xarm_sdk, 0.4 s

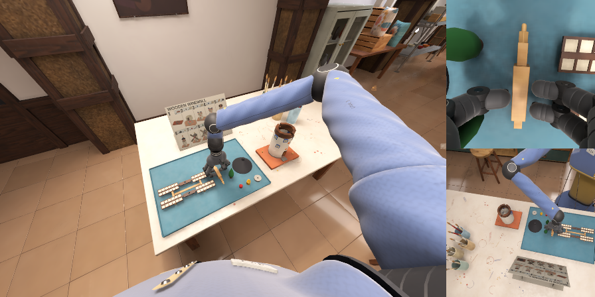R 640 4 24, 0 0 -100, -40 91 0, 24, tips 0 -24 159, 15 22 160, -15 22 160. Base. Head -3 47. Camera 137 -8 777, 68 -3 -74, -5 -100 0
arm.set_servo_cartesian([640.1, 4.5, 23.7, -179.7, 0.1, -156.2])
arm.set_gripper_position(131)
arm.move_thumb(0.0, -23.7, 158.7)
arm.move_index(15.2, 22.2, 159.9)
arm.move_middle(-15.2, 22.4, 159.8)
base.move(0.0, 0.0, 0.0)
head.move(-2.7, 47.1)

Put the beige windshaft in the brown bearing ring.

arm.set_servo_cartesian([639.9, 4.8, 24.5, -179.8, 0.1, -156.2])
arm.set_gripper_position(77)
arm.move_thumb(0.0, -18.7, 158.7)
arm.move_index(15.2, 17.2, 159.9)
arm.move_middle(-15.2, 17.4, 159.8)
head.move(-2.6, 47.0)
